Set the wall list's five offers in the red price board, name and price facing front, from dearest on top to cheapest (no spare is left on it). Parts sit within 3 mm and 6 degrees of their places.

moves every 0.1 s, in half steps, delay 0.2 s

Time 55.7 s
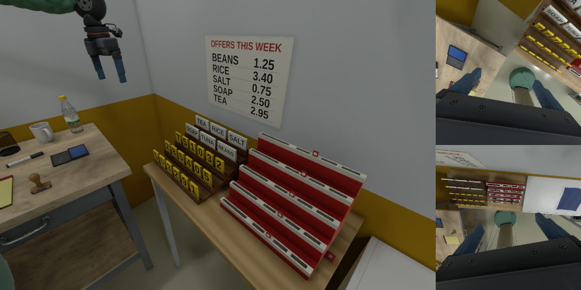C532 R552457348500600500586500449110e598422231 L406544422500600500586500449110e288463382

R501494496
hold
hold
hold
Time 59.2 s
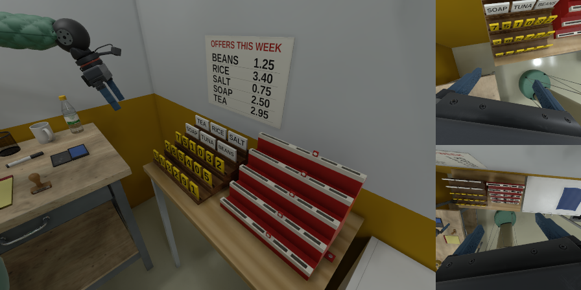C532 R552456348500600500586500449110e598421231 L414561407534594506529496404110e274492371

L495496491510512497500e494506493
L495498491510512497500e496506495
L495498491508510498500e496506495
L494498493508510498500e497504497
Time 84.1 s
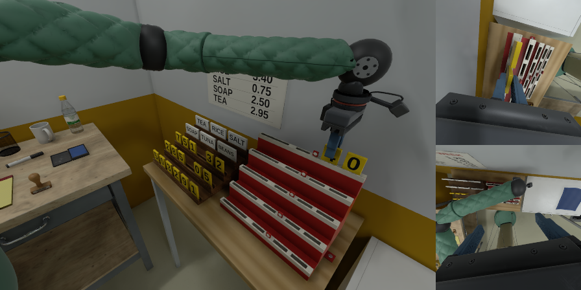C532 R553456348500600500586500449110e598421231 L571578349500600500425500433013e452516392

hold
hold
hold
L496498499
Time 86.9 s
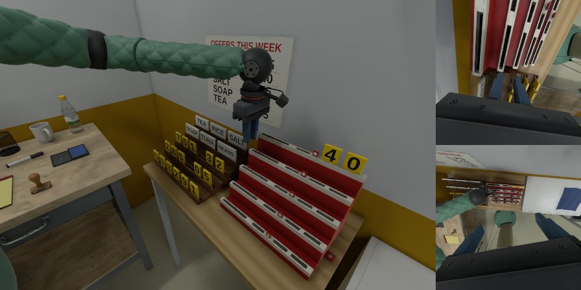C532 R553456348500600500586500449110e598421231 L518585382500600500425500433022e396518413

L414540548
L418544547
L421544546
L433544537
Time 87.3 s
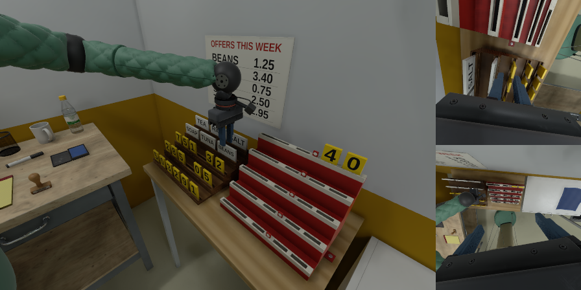C532 R553456347500600500586500449110e598421231 L500594392500600500425500433022e377520414

L452540528e464512495
L471528516
L486518508
L494508500
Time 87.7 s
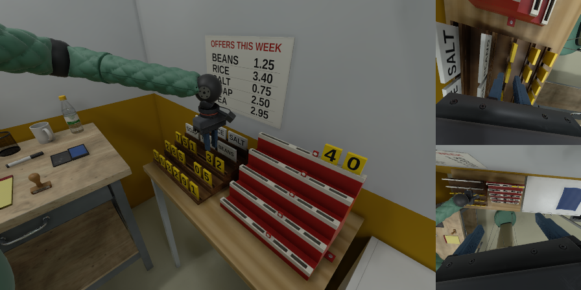C532 R553456348500600500586500449110e598421231 L490603399500600500425500433022e367522414

L498502499
hold
hold
hold
L498508499
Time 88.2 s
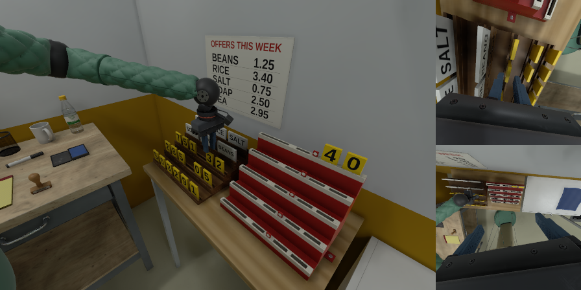C532 R553456348500600500586500449110e598421231 L489604399500600500425500433022e366523413

L498522499
L498532499
L498534499
L498528501
L496520499
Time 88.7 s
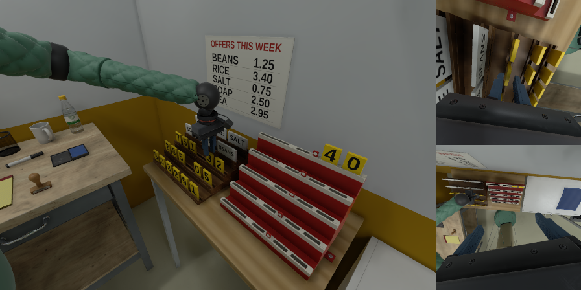C532 R553456348500600500586500449110e598421231 L489610399500600500425500433022e367526413

L496510499
hold
hold
L498496499500500500478
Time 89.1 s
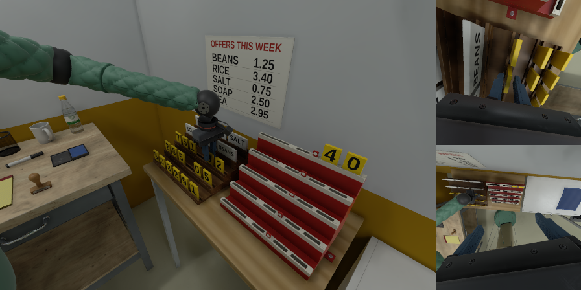C532 R553456348500600500586500449110e598421231 L489614399500600500425500433022e367528412

hold
hold
hold
hold
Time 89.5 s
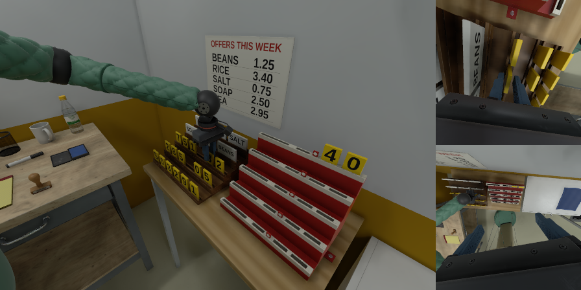C532 R553456348500600500586500449110e598421231 L489614399500600500425500433007e367528412

hold
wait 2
L498484499
L498466499
L499436498e506470509
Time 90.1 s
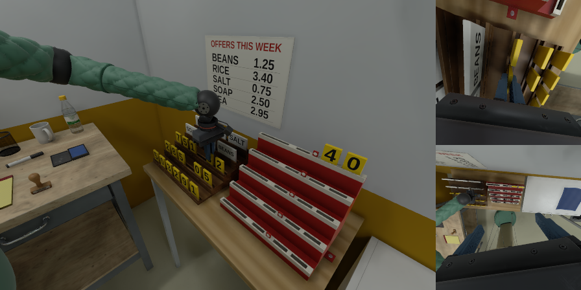C532 R553456348500600500586500449110e598421231 L489613399500600500425500433007e367528412

L501414496e507460511
L516400489e518460512
L530400481e534466511
L550410472e556472509
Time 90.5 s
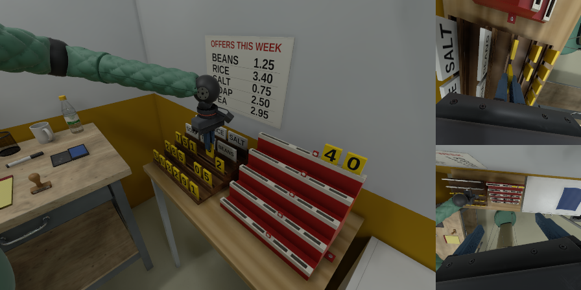C532 R553456348500600500586500449110e598421231 L491597398500600500425500433007e367520414

L567426463e576478506
L579444456e590488502
L587456454e601494497
L588466451e604498492
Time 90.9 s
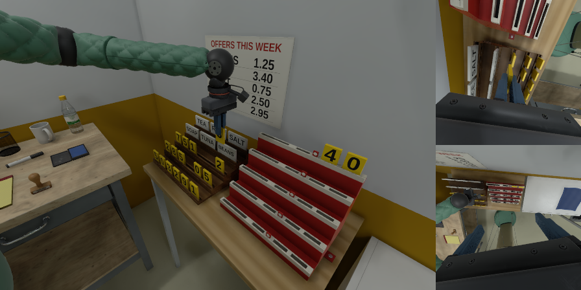C532 R553456348500600500586500449110e598421231 L505581391500600500425500433007e381514416

L592468448e606500488
L590472451e605498484
L592472450e608498479
L592474450e607500473
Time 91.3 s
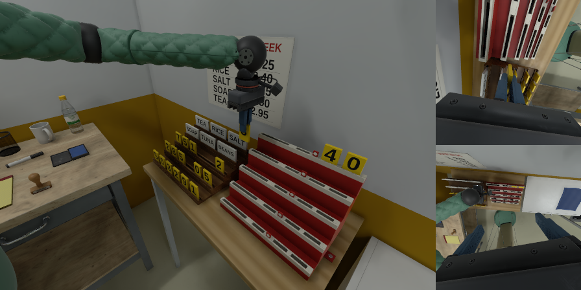C532 R553456348500600500586500449110e598421231 L524575381499600500425499433007e403512414

L588478451e604500470
L590480451e603498466
L586486452e598500463
L576492459
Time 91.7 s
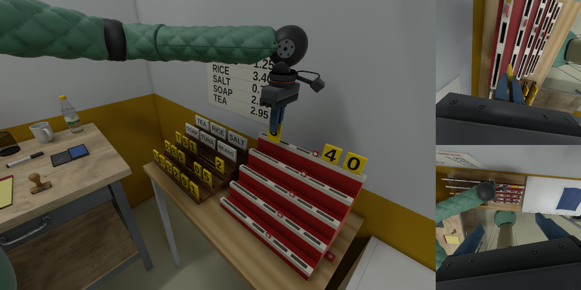C532 R553456347500600500586500449110e598421231 L545571370499600500425499433007e424511408

L559500465
L534508478
L512510491
L501508498
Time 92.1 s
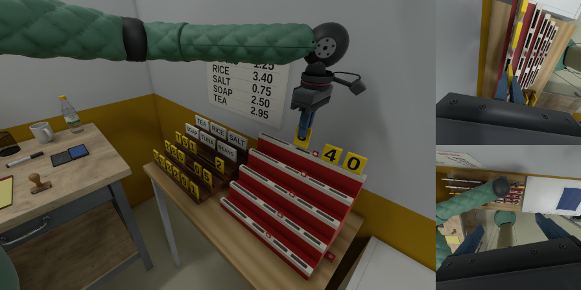C532 R553456347500600500586500449110e598421231 L558571363499600500425499433007e437511402

hold
hold
hold
L499500498
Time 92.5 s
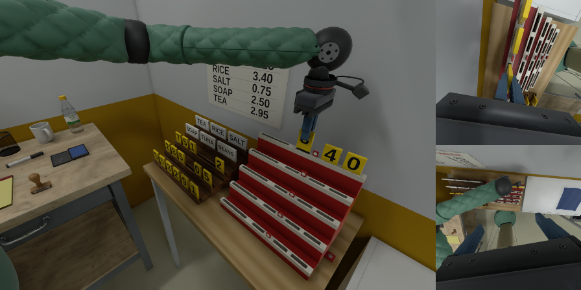C532 R553456348500600500586500449110e598421231 L559573363500600500425500433007e438512401

L499504498
L498510499
L496512499499500498500
L494514500
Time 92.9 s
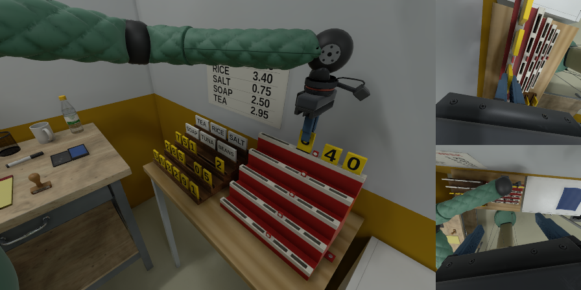C532 R553456347500600500586500449110e598421231 L559574362500600500425500433007e439513401

L496516499
L498512499
hold
L499500498
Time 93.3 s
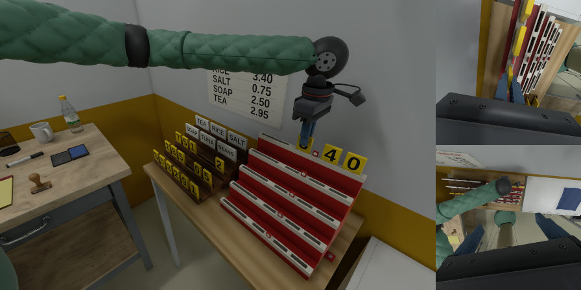C532 R553456348500600500586500449110e598421231 L559577363500600500425500433007e438515401

hold
hold
hold
L498500499500500500510
